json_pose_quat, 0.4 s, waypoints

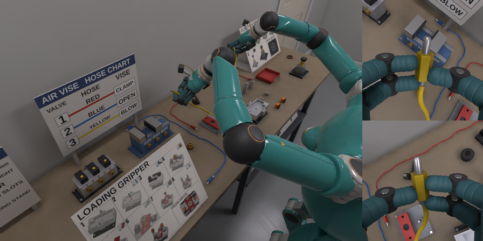R 617 -225 348, 62 -16 -77, -46 -87 -19, 6, tips 0 -13 130, 12 11 131, -12 9 131. L 618 216 347, 63 17 -76, 44 -88 17, 7, tips 0 13 128, 12 -12 130, -12 -10 130. Base. Camera 180 790 884, 44 -60 -67, -81 -59 -1
{"right": {"position": [0.617, -0.225, 0.348], "rotation": [0.008, -0.904, 0.258, -0.342], "gripper": 0.006, "thumb": [0.000, -0.013, 0.130], "index": [0.012, 0.011, 0.131], "middle": [-0.012, 0.009, 0.131]}, "left": {"position": [0.618, 0.216, 0.347], "rotation": [0.002, 0.906, 0.246, 0.345], "gripper": 0.007, "thumb": [0.000, 0.013, 0.128], "index": [0.012, -0.012, 0.130], "middle": [-0.012, -0.010, 0.130]}, "base": [0.000, 0.000, 0.000]}

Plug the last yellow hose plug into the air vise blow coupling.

{"right": {"rotation": [0.005, -0.903, 0.260, -0.341], "gripper": 0.000, "thumb": [0.000, 0.002, 0.120], "index": [0.012, -0.003, 0.123], "middle": [-0.012, -0.003, 0.124]}, "left": {"position": [0.618, 0.215, 0.346], "rotation": [0.001, 0.905, 0.250, 0.344], "gripper": 0.000, "thumb": [0.000, -0.004, 0.117], "index": [0.012, 0.004, 0.121], "middle": [-0.012, 0.005, 0.121]}, "base": [0.064, 0.058, -0.041]}
